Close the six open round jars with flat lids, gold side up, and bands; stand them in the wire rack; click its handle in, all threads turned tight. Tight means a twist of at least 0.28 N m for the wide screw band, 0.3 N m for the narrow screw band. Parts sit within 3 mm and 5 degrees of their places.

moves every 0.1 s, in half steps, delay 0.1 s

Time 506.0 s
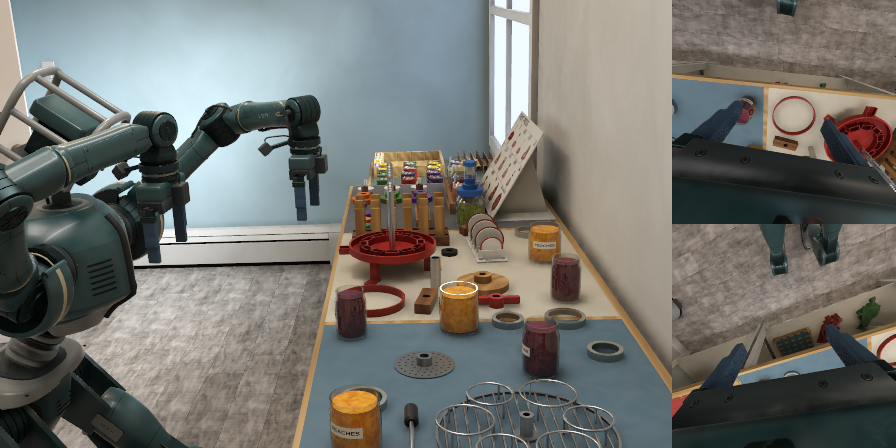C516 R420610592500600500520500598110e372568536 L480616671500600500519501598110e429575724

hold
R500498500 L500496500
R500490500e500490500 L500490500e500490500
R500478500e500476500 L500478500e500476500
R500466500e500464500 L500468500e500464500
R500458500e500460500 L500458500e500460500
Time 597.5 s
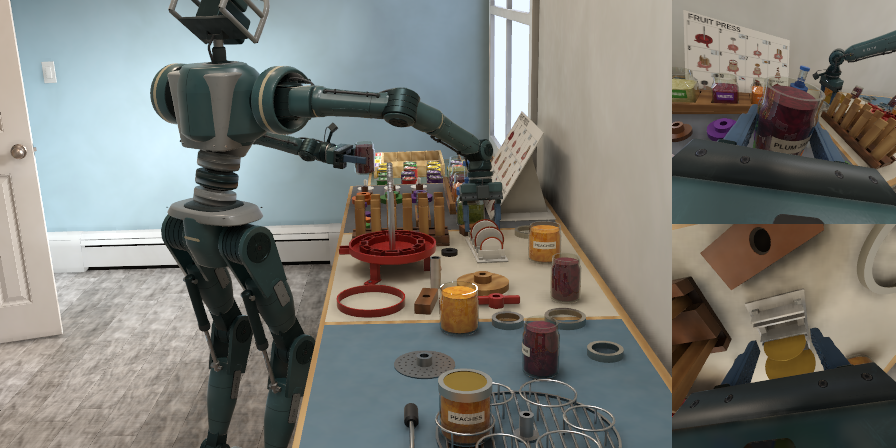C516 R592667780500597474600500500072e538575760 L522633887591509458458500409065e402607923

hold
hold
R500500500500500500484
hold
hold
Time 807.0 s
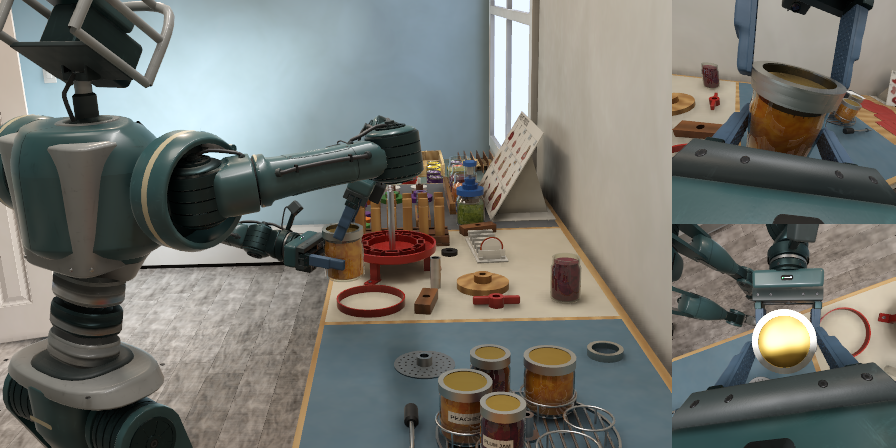C516 R497621643458591508519500598083e520565564 L503634642591509459459499409081e381609677

hold
hold
R500504500
R500506500500502500500
R501506498498512499500
R500502500501524498500
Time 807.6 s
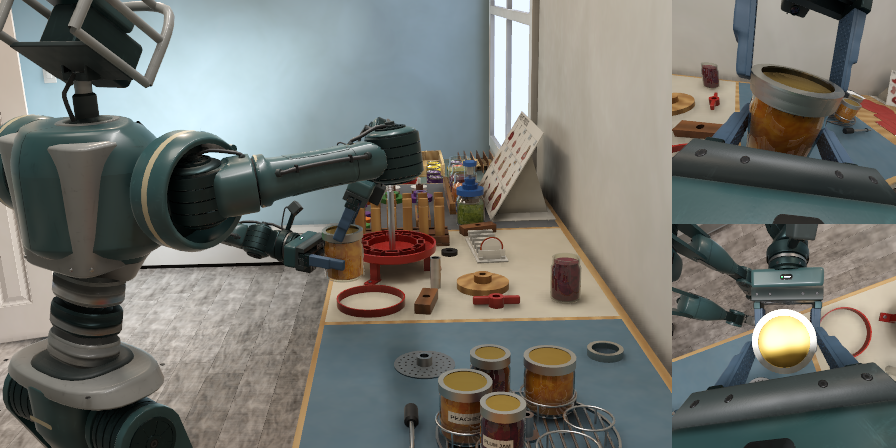C516 R497621643458591509521500598083e520565564 L502634642591509459459500409081e381609677

R501502498501536498500
R501500498500544500500 L500496500
R500500500500546500500
R500500500498544499500e504484472
R500502500498536499500
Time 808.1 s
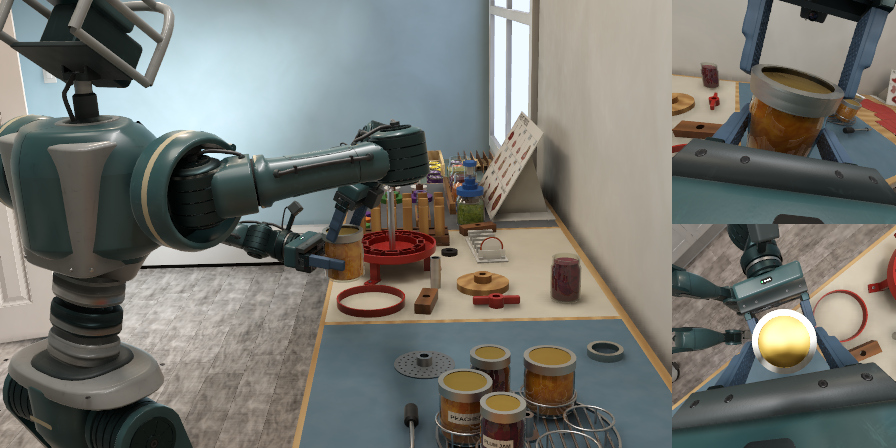C516 R497622643464591523554500584083e522564557 L503634642591509459459500409081e381609677

R500502500500524500525
R501502498500512500500
R501500498
hold
hold
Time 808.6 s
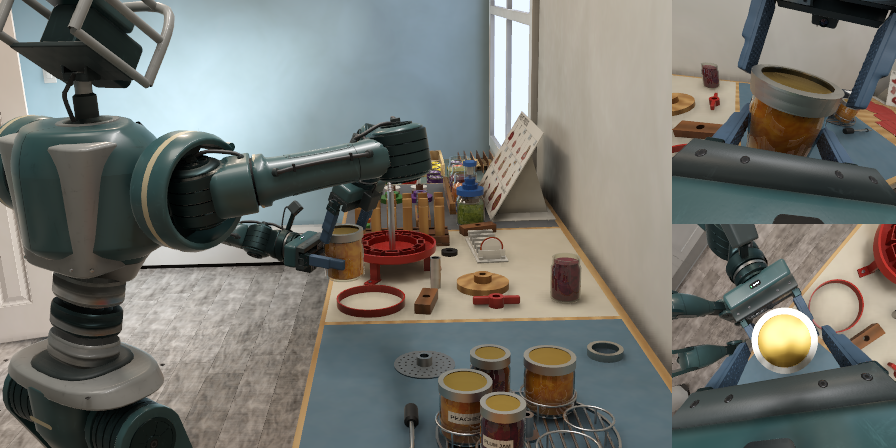C516 R497622643468591528566500575105e522562554 L503634642591508459459499409081e381609677

hold
R500500500499500497500
R500500500491500490500
R498500499482498479500
R498498499472488465500
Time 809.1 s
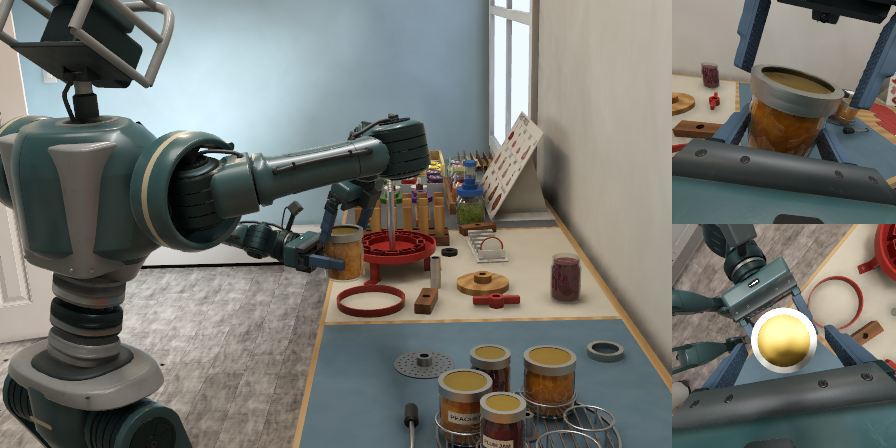C516 R497622643472593523566500575108e522561555 L503634642591509459459499409081e381609677

R501496498465472454500
R501496498474444459500
R500498500488418474500e481484542
R503502499496404488500
R501502498499400496500
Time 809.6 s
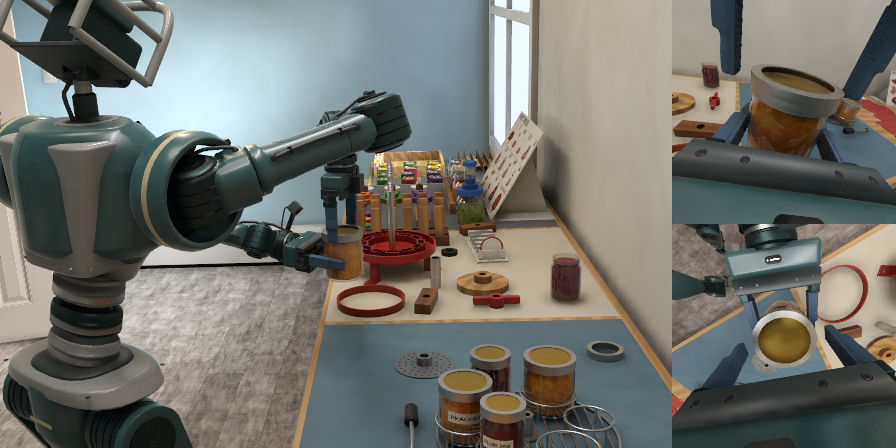C516 R498621643500600500523500597108e516553571 L502634643591508459459499409081e381609677

R498504499500398500500
R500502500499398502500
R500502500499398502500e500504500
R500502500500400500500
R498500499500410500500
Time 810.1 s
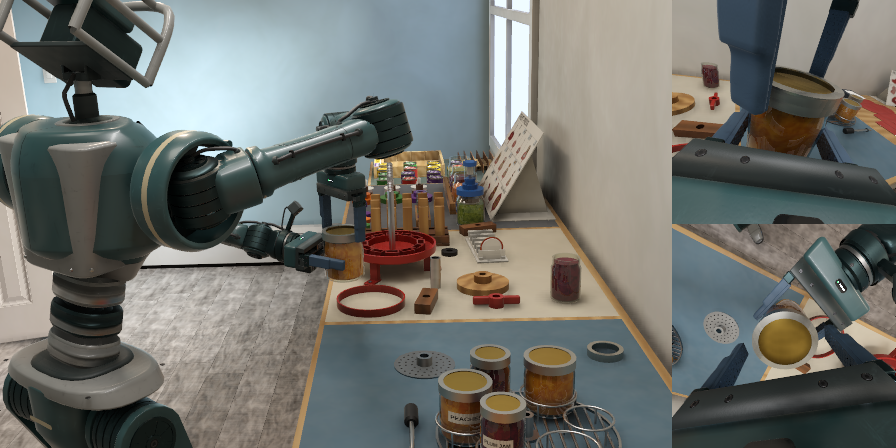C516 R498622643500600500436500577108e516556571 L503634642591508459459499409081e381609676

R499502497500424500500
R500500500500444500500
R500500500500466500500
R500500500500484500500
hold
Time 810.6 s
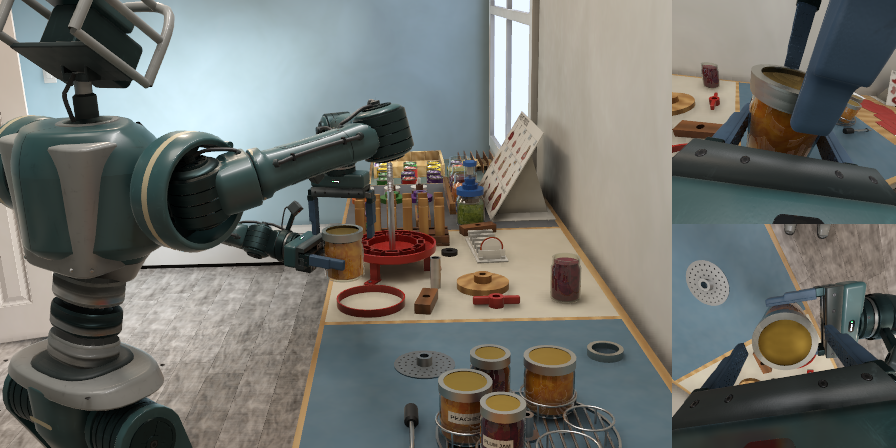C516 R498622643500600500406500534108e516557571 L503634642591508459459499409081e381609677

R498500499
hold
hold
hold
R500500500500500500484
R497500501500500500471
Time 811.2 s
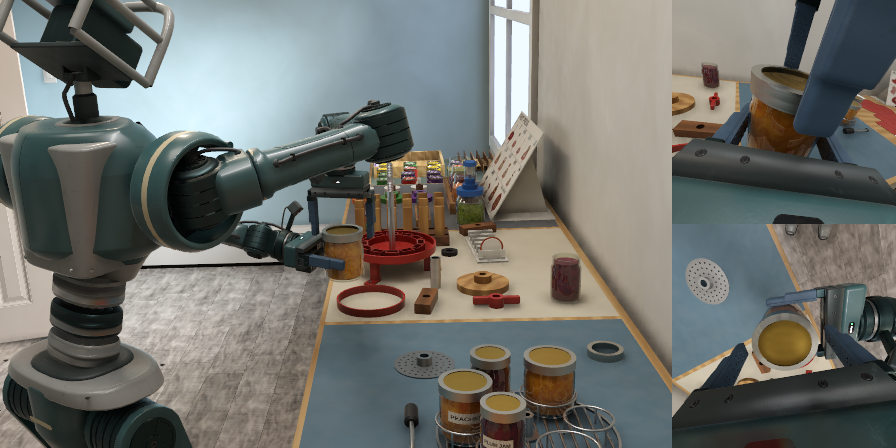C516 R498623643500600500406500533108e516557571 L503634642591508459459499409081e381609677

hold
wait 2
R500500500500500500493
hold
R500500500500504500500
R500500500500524500500
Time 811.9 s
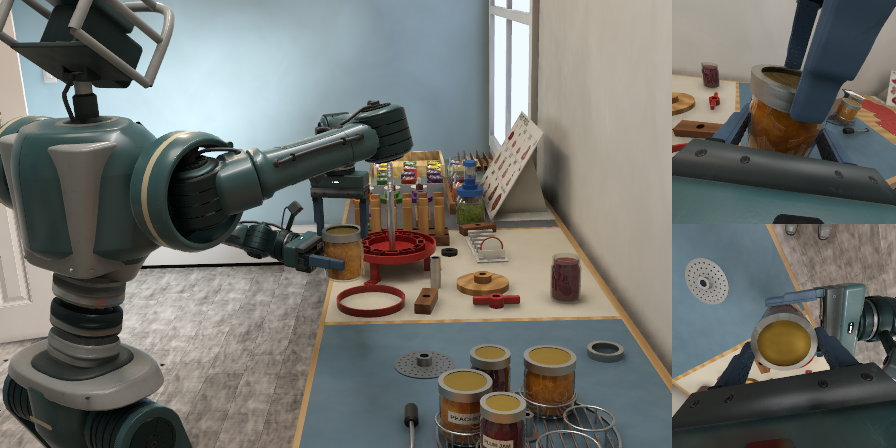C516 R497623643500600500406500533083e516558571 L503634642591508459459499409081e381609677

R500500500500548500500
R500500500500578500500e497488501
R500500500501602498500
R500500500501612498500
R500500500500614500500
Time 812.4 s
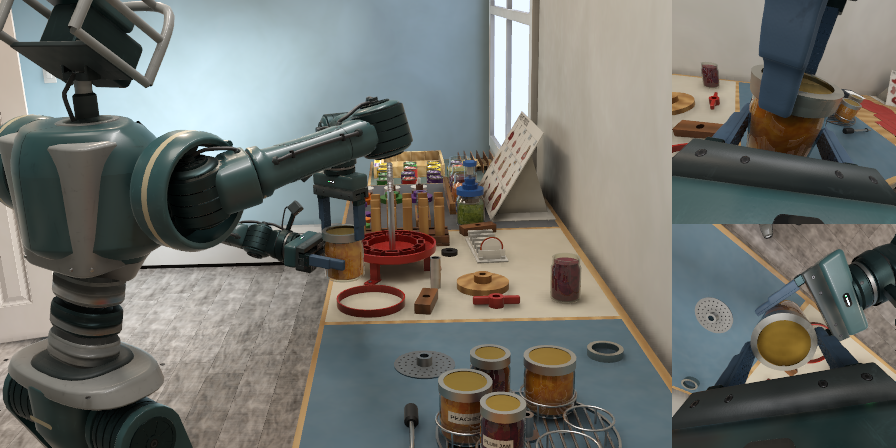C516 R497623643500600500436500577083e516556571 L503634642591509459459499409081e381609677

R500500500500614500500
R500500500501614498500e496484501
R498500499501614498500
R500500500501616498500
R500500500501616498500
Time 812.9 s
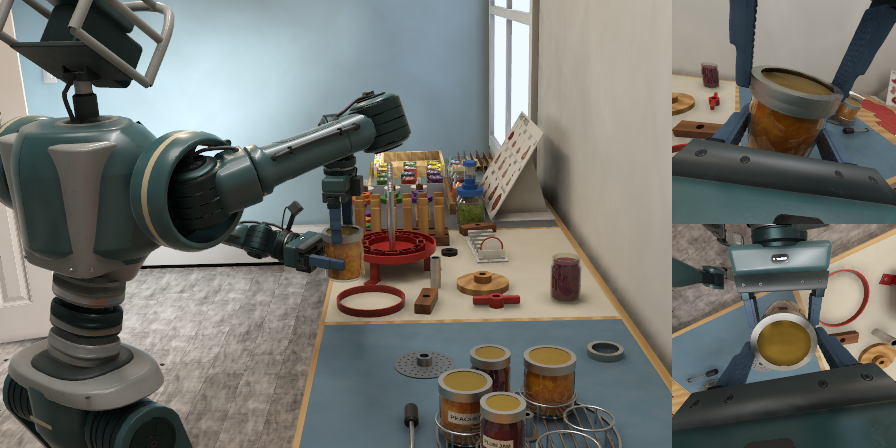C516 R497623643500600500534500594083e515553572 L503634642591508459459500409081e381609677

R500500500501614498500
R500500500501614498500e495484502
R500500500501614498500
R500500500501614498500
R500500500501616498500e493482502
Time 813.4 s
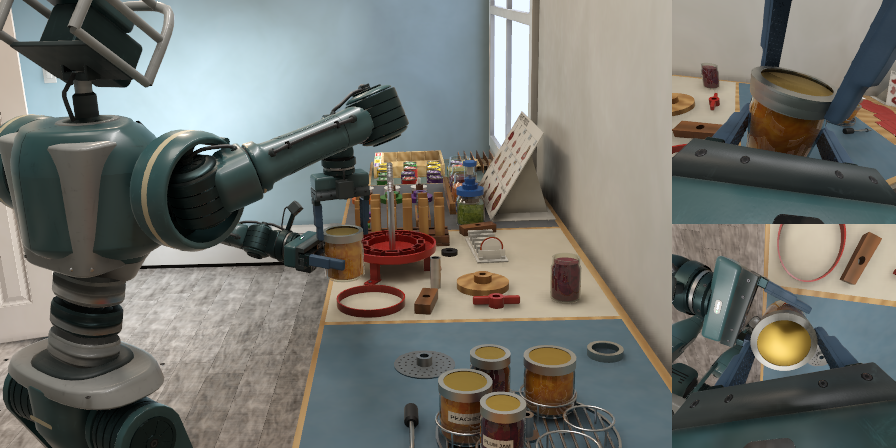C516 R497623643500600499598500518083e514550572 L503634642591508459459500409081e381609676

R500500500501616498500
R500500500501614498500
R500500500501614498500
R500500500501614498500e490480503
R500500500500614500500
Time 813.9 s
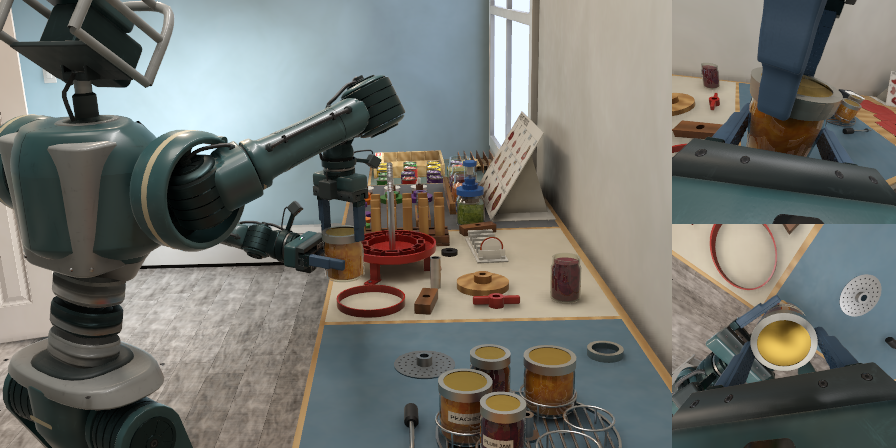C516 R497623643500600500565500424083e513547573 L503634642591508459459499409081e381609676

R500498500500614500500
R500498500501616498500
R500498500501616498500e485474505
R500500500500614500500
R500500500500610500500
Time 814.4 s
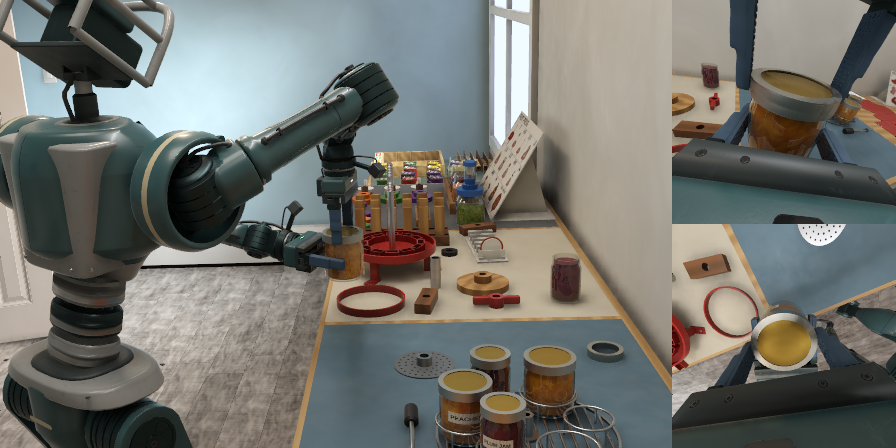C516 R497624643500600500466500406083e510541574 L503634642591508459459499409081e381609677

R500498500501592498500
R500498500501566498510
R500498500500536500509
R500500500
R500500500500502500500
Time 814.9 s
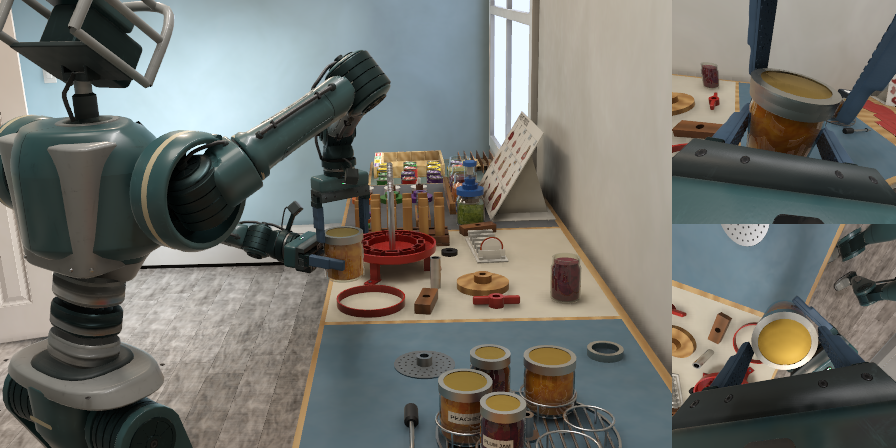C516 R497624643500600499413500451092e507537575 L502634642591508459459499409081e381609677

R498500499500496500500
R498500499500476500500
R499500497500450500500
R501500498500418500500
R500500500500404500500
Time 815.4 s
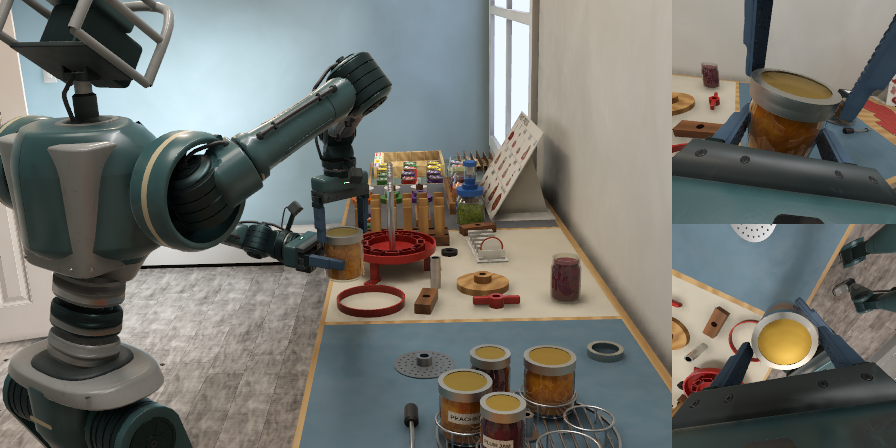C516 R497624643500600499422500437092e508539575 L502634642591508459459499409081e381609677

R500500500500432500500
hold
hold
hold
R498500499500452500500
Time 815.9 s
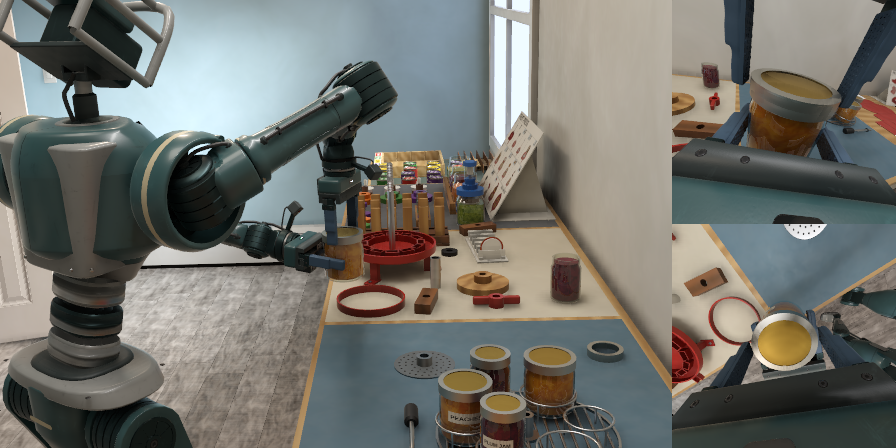C516 R498624643500600500459500409092e510541574 L503634642591508459459499409081e381609677

R498500499500404500500e505508498
R500500500500384500500
R500500500500384500500
R500500500500382500500
R500500500500382500500
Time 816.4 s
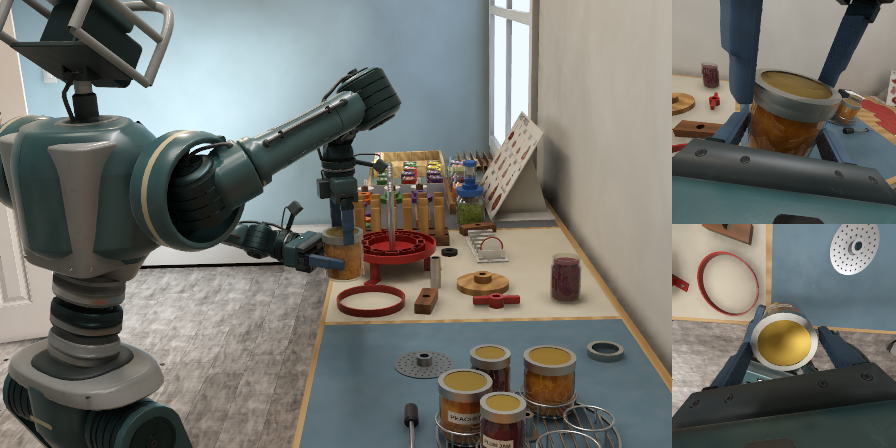C516 R497624643500600500534500406092e512545573 L502634642591508459459499409081e381609677

R498500499500382500500
R498500499500382500500e505512498
R501500498500382500500
R501498498498382499500
R500500500500382500500
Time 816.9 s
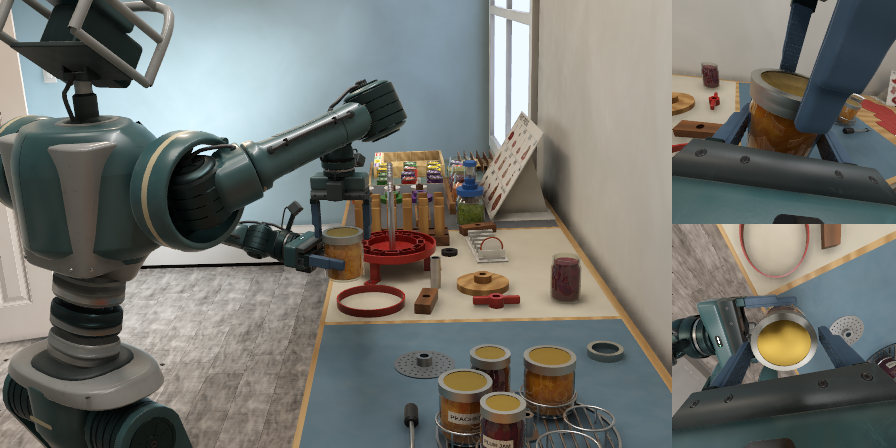C516 R497624643500600500599500486092e514549572 L503634642591508459459499409081e381609677

R500500500499382502500
R498500499499382502500e503508499
R500498500500384500500
R498500499500382500500
R498500499500386500500
